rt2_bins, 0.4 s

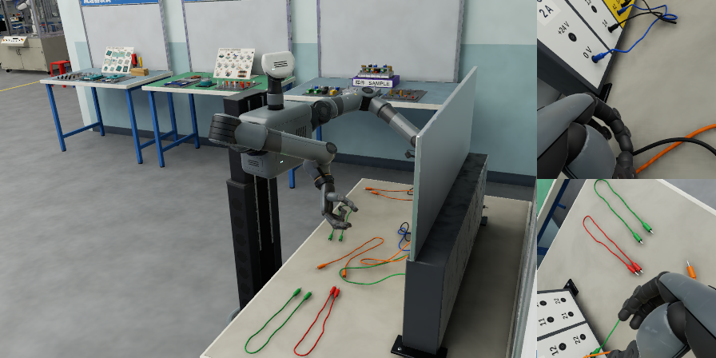R 544 -240 204, 97 4 -23, -17 -55 -82, 36, tips 17 21 123, 26 73 125, 6 74 125, -13 40 67. L 531 409 23, 1 2 -100, -75 66 1, 0, tips 18 -38 107, 24 -51 108, 6 -45 63, -14 -42 57. Base. Camera 1299 -1410 921, -63 68 -39, 75 66 -6

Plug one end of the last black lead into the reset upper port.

0 128 128 128 128 128 128 159 128 128 128 128 128 128 128 128 128 128 128 128 76 102 129 128 128 128 255 128 128 128 128 129 128 128 128 128 128 128 128 128 128 128
